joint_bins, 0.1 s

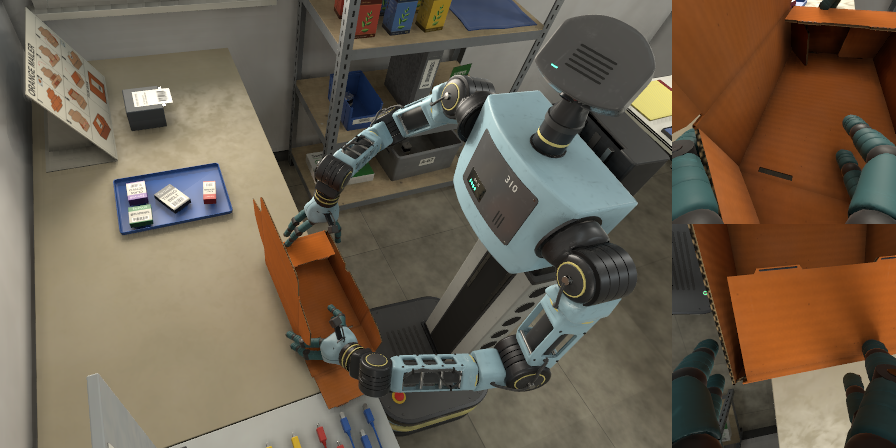R joints 12 39 -31 119 38 -95 41, 406 -195 821, 16 7 -99, 99 2 16, 112, tips 18 -66 131, 19 75 127, -19 66 131, -19 -67 131. L joints 0 10 -13 91 65 -60 18, 463 39 780, 32 -80 -51, -93 -36 -2, 105, tips 19 60 131, 19 -62 131, -19 -60 131, -19 59 131. Torso joints 708. Base. Camera 677 474 1794, -28 -56 -78, -95 29 13

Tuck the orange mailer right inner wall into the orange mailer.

132 125 127 123 131 121 128 252 128 128 128 128 126 128 128 128 128 128 128 128 128 128 128 129 127 129 127 207 128 128 128 128 128 128 128 128 128 128 128 128 128 128 128 128
